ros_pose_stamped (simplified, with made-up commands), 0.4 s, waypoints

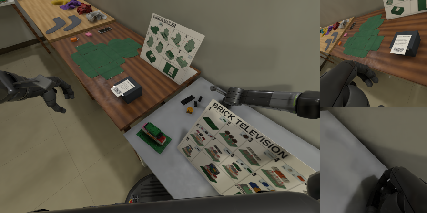R 520 -421 3, 0 0 -100, 75 -66 0, 16, tips 17 24 106, 18 67 107, 6 44 72, -10 40 64, -21 39 57. L 378 300 281, 0 0 -100, -100 -1 0, 44, tips 15 -17 124, 24 -76 125, 6 -76 125, -10 -40 66, -22 -40 59. Base. Camera 85 -5 634, 58 -4 -81, -7 -100 0
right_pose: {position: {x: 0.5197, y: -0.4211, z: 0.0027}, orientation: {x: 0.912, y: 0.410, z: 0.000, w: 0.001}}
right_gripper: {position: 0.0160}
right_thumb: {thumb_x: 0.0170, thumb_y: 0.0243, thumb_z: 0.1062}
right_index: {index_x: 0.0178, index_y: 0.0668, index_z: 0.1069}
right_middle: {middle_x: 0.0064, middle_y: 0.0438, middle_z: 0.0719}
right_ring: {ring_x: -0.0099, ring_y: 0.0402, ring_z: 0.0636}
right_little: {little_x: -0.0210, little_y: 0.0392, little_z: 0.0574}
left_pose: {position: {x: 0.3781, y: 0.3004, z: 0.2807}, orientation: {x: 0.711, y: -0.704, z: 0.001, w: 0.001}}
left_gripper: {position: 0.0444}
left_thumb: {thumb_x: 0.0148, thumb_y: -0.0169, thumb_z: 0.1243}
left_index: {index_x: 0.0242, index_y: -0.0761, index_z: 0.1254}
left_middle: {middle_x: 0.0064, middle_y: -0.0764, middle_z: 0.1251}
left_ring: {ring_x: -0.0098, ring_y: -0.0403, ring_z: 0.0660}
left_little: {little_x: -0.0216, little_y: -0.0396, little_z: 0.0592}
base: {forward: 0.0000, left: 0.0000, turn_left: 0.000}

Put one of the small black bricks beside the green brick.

right_pose: {position: {x: 0.5202, y: -0.4201, z: 0.0208}, orientation: {x: 0.912, y: 0.410, z: 0.000, w: 0.001}}
right_gripper: {position: 0.0007}
right_thumb: {thumb_x: 0.0181, thumb_y: 0.0353, thumb_z: 0.1032}
right_index: {index_x: 0.0198, index_y: 0.0538, index_z: 0.1029}
right_middle: {middle_x: 0.0064, middle_y: 0.0439, middle_z: 0.0671}
right_ring: {ring_x: -0.0098, ring_y: 0.0401, ring_z: 0.0589}
right_little: {little_x: -0.0206, little_y: 0.0393, little_z: 0.0540}
left_pose: {position: {x: 0.3779, y: 0.3002, z: 0.2809}, orientation: {x: 0.711, y: -0.704, z: 0.001, w: 0.001}}
left_gripper: {position: 0.0446}
left_thumb: {thumb_x: 0.0147, thumb_y: -0.0170, thumb_z: 0.1243}
left_index: {index_x: 0.0242, index_y: -0.0762, index_z: 0.1254}
left_middle: {middle_x: 0.0063, middle_y: -0.0770, middle_z: 0.1250}
left_ring: {ring_x: -0.0098, ring_y: -0.0402, ring_z: 0.0656}
left_little: {little_x: -0.0213, little_y: -0.0395, little_z: 0.0586}
base: {forward: -0.0001, left: 0.0000, turn_left: 0.000}
